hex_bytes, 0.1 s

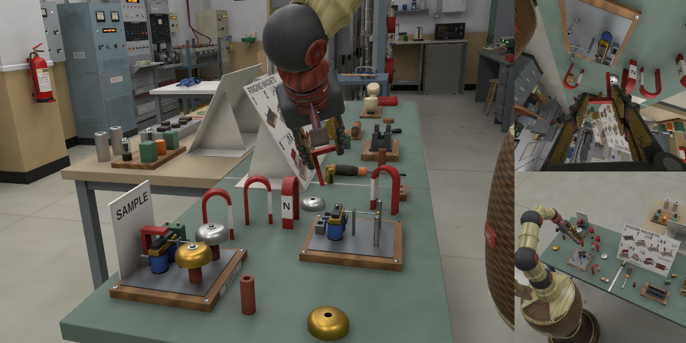R 108 212 772, 22 71 67, -97 25 5, 43. Base. Camera 400, -1 31 95, 100 5 0

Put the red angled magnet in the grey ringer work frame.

8A08158907F77FF923BEC800800800
